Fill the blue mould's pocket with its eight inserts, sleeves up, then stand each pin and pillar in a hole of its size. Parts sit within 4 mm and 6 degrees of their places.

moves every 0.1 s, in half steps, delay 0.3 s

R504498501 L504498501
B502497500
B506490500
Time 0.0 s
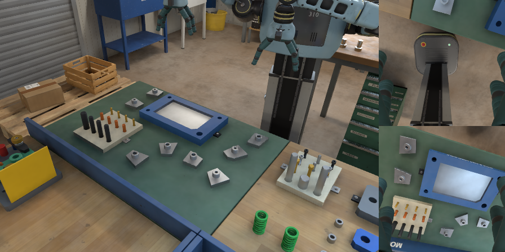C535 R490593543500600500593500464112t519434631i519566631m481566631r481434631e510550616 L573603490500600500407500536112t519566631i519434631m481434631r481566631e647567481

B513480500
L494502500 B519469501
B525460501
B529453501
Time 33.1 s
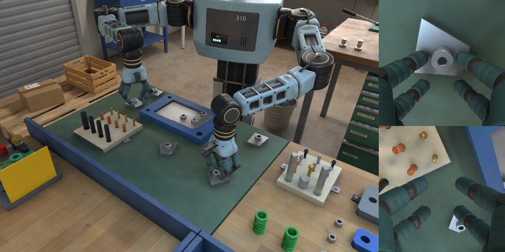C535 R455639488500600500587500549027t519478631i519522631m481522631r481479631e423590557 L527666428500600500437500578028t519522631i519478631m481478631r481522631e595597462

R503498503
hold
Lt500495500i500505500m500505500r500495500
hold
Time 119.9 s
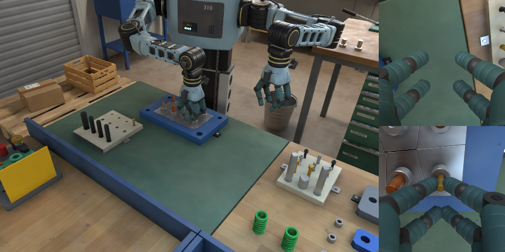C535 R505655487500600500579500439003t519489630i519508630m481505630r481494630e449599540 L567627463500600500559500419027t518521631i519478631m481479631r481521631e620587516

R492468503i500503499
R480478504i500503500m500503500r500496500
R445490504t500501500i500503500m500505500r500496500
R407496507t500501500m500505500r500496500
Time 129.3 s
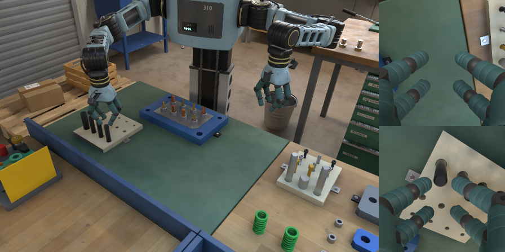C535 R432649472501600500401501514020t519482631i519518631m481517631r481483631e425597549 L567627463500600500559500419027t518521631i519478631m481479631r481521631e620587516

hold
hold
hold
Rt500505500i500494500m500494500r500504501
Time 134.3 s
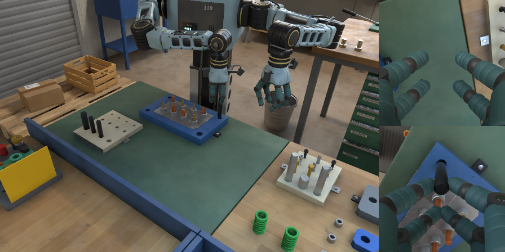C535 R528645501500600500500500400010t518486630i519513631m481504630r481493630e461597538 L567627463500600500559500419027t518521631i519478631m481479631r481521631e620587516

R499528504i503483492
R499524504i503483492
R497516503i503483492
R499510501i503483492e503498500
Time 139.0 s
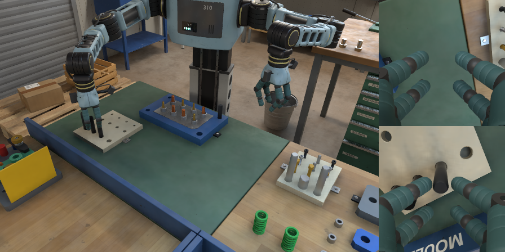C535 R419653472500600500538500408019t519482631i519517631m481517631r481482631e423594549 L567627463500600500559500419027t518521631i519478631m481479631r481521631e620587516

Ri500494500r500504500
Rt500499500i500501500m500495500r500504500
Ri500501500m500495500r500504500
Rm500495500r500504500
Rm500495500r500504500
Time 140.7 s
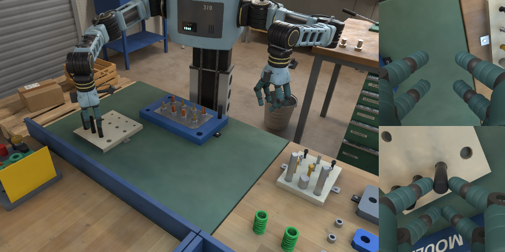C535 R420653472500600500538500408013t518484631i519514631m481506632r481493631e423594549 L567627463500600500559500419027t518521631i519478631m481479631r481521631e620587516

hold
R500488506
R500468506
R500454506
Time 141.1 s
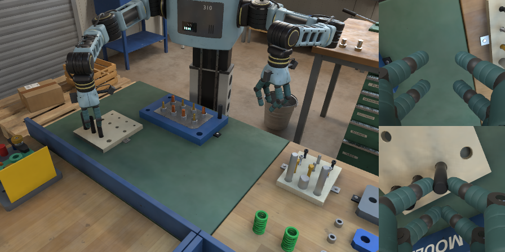C535 R420653472500600500538500408011t518485630i519512630m481505631r481494631e423594549 L567627463500600500559500419027t518521631i519478631m481479631r481521631e620587516

R500454506
R512466514500496500500
R531480531500490500500
R558492558500478500500e448506545
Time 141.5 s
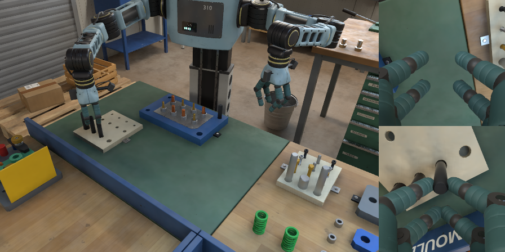C535 R420649472500600500538500408011t518485630i519512630m481504631r481494631e422593550 L567627463500600500559500419027t518521631i519478631m481479631r481521631e620587516

R584498586500468500500e439508558
R605498605501460499500
R617498615501456499500
R620500615503456497500
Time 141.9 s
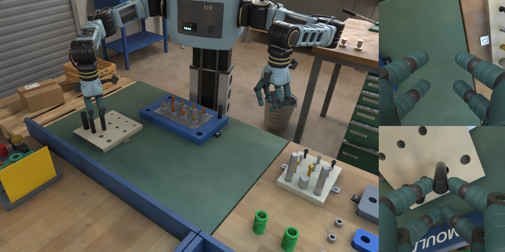C535 R424645476500600499543500410011t518485630i519512630m481504631r481494631e417592554 L567627463500600500559500419027t518521631i519478631m481479631r481521631e620587516

R618500614504456498500
R602500599504462498500e491504513
R577502576503470497500
R547502549503482497500
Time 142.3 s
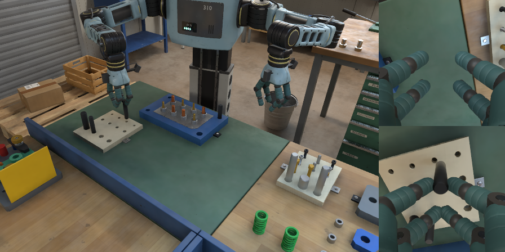C535 R443644495499600498565499424011t518486630i519512630m481504631r481494631e408594564 L567627463500600500559500419027t518521631i519478631m481479631r481521631e620587516

hold
R507500510501496499500
R502500504
hold
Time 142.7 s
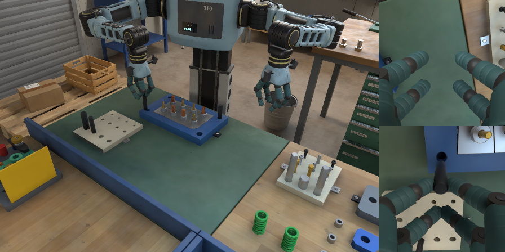C535 R458645509500600499578500437011t518486630i519512630m481504631r481494631e406595566 L567627463500600500559500419027t518521631i519478631m481479631r481521631e620587516

hold
R500502503
R501508501
R501518501
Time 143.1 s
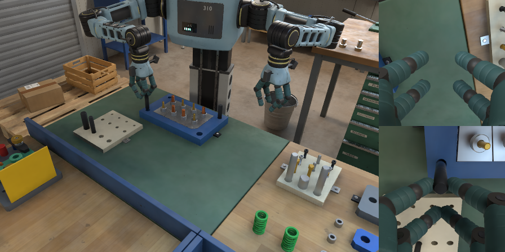C535 R459645510500600500579500439011t518486630i519512630m481504631r481494631e406595566 L567627463500600500559500419027t518521631i519478631m481479631r481521631e620587516

R501524501
R500528503
R500526503
R499520504
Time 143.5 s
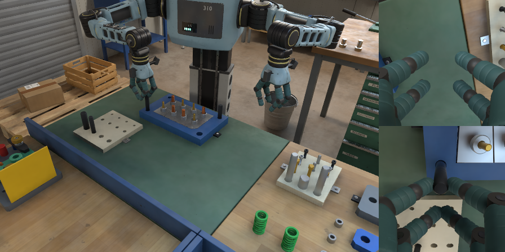C535 R459647510500600500579500439011t518486630i519512630m481504631r481494631e406596566 L567627463500600500559500419027t518521631i519478631m481479631r481521631e620587516

R500514503
hold
R500502503
Ri499485493
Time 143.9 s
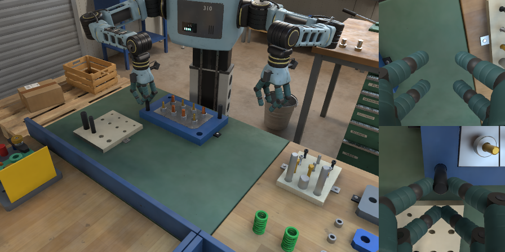C535 R459652510500600500579500439011t518486630i519512630m481504631r481494631e406598566 L567627463500600500559500419027t518521631i519478631m481479631r481521631e620587516

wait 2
R500498503t500505498i499492497m500491496r500508496
R500494503t500501500i500501500m500499500r500499500
R503480503t500498500i500502500m500502500r500498500
R501466501t500496500i500504500m500504500r500496500
R500466503t500496500m500504500
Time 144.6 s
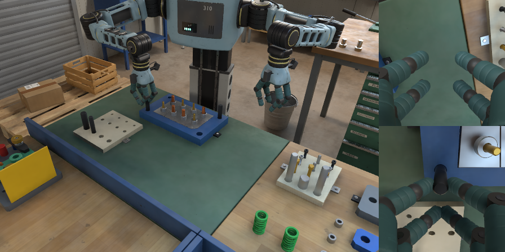C535 R459652510500600500579500439011t518485630i519512630m481505631r481493631e406598566 L567627463500600500559500419027t518521631i519478631m481479631r481521631e620587516

R494478500500498500500t500498500i500502500m500508500r500493500
R478492488500492500500t500501500m500510500r500493500
R455496469500482500500i500501500
R425498445500470500500
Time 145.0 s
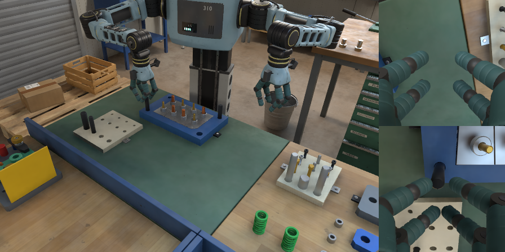C535 R459648510500600500579500439018t518482630i519516631m481508631r481490631e406596566 L567627463500600500559500419027t518521631i519478631m481479631r481521631e620587516

R401498428500458500500t500500501r500498500
R385500416499452501500e509484484
R379500410499450501500
R376498410499448501500
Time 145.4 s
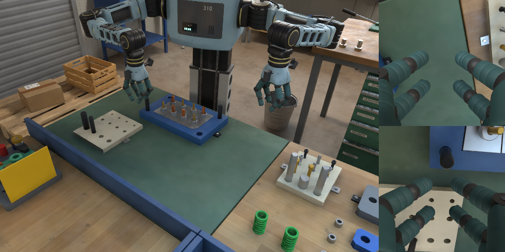C535 R453647505500600500585500447018t518483630i519517631m481517631r481483631e406596566 L567627463500600500559500419027t518521631i519478631m481479631r481521631e620587516

R380498414499448501500
R394498427497454503500
R414500440497464503500
R445506463497478503500
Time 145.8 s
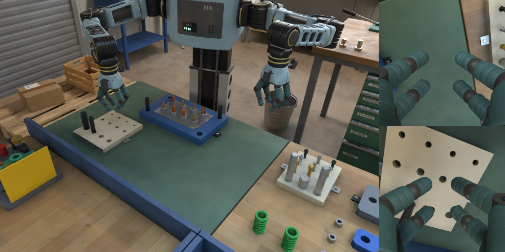C535 R433647489501600501597499474019t518482631i519517631m481518631r481482631e409593562 L567627463500600500559500419027t518521631i519478631m481479631r481521631e620587516

R471516481497488503500
R488528495
R496534502
R500526503
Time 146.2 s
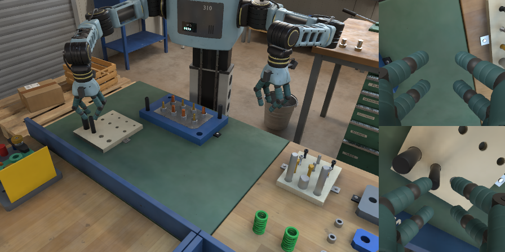C535 R417647477501600501600499497019t518482631i519517631m481518631r481482631e416592554 L567627463500600500559500419027t518521631i519478631m481479631r481521631e620587516

hold
hold
hold
hold
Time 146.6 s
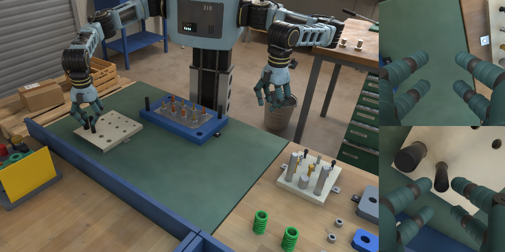C535 R415652476500600500600500499019t518482631i519517631m481518631r481482631e418594553 L567627463500600500559500419027t518521631i519478631m481479631r481521631e620587516

Rt500506500i500496500m500494500r500505500
R497498503
Rt500506500i500496500r500505500
Rt500501500i500501500m500494500r500505500
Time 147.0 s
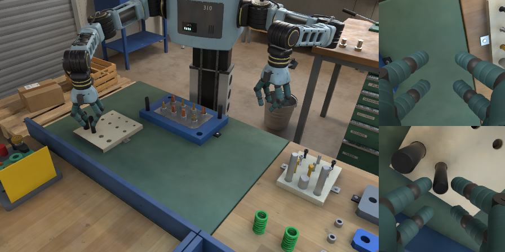C535 R416653476500600500600500499019t518482631i519517631m481518631r481482631e418594553 L567627463500600500559500419027t518521631i519478631m481479631r481521631e620587516

R500500503t500500499m500494500r500505500
Rm500494500r500505500
Rm500494500r500505500
Rr500505500
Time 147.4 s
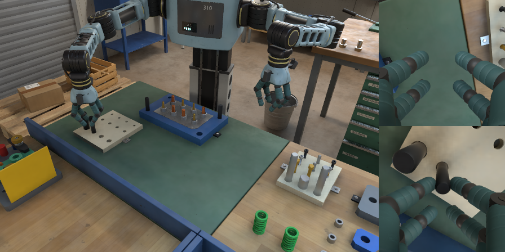C535 R415653476500600500600500499013t518487632i519516631m481512631r481488631e418594553 L567627463500600500559500419027t518521631i519478631m481479631r481521631e620587516

Rt500503499i500496499m500496498r500503499
Rt500507498i500490497m500491495r500509496
Rt500510496i500484494m500485491r500514492
Rt500510496i500484494m500485492r500515492
Rt500510496i500484493m500485492r500515492
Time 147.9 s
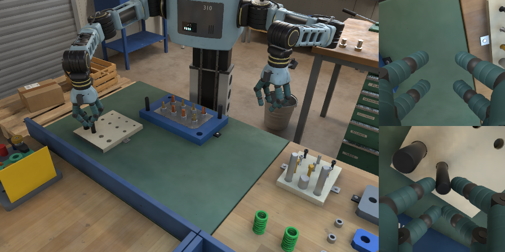C535 R415653476500600500600500499014t518486631i519517631m481506632r481492632e418594553 L567627463500600500559500419027t518521631i519478631m481479631r481521631e620587516

Rm500485492
R500494503
R500484503
R500470503
R502458504
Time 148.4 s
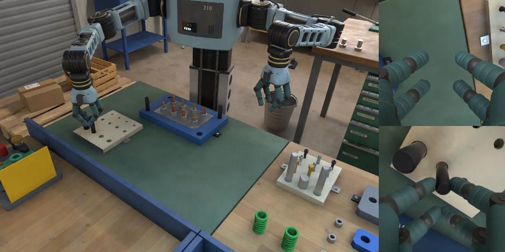C535 R415653476500600500600500499011t518488630i519515631m481505631r481494631e418594553 L567627463500600500559500419027t518521631i519478631m481479631r481521631e620587516

R505454507
R515464516500504500500
R531480531500510500500e474492525
R556492557500518500500e458502543
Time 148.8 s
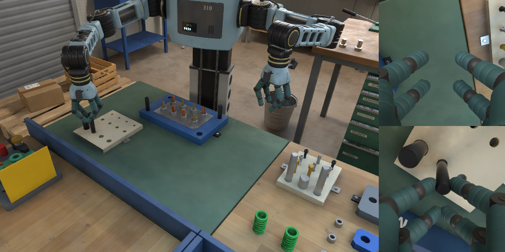C535 R415648476500600500600500499011t518488630i519515631m481505631r481494631e418592553 L567627463500600500559500419027t518521631i519478631m481479631r481521631e620587516

R581498580501524499500e453506552
R600500598501528499500e454510556
R609500603501532499500
R612498606500532497500
